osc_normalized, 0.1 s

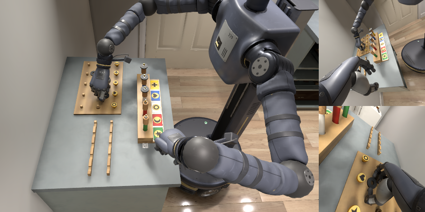R 598 -49 -3, 0 -1 -100, 39 92 -1, 20, tips 17 22 107, 17 70 108, 6 44 74, -10 40 66, -22 39 59. L 415 390 204, 0 0 -100, -21 98 0, 31, tips 15 -24 124, 24 -70 125, 6 -70 125, -10 -40 66, -21 -39 60. Base. Camera 571 695 829, -19 -61 -77, -98 21 8

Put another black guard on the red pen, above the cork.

[0.000, 0.000, 0.000, 0.000, 0.000, 0.000, 0.65, 0.000, 0.000, 0.000, -0.001, -0.009, 0.000, 0.000, 0.000, 0.000, 0.000, 0.000, 0.000, 0.000, 0.000, 0.000, 0.000, 0.000, 0.000, 0.000, 0.000, 0.000, 0.37, 0.000, 0.000, 0.000, 0.000, 0.000, 0.000, 0.000, 0.000, 0.000, 0.000, 0.000, 0.000, 0.000, 0.000, 0.000, 0.000, 0.000, 0.000]
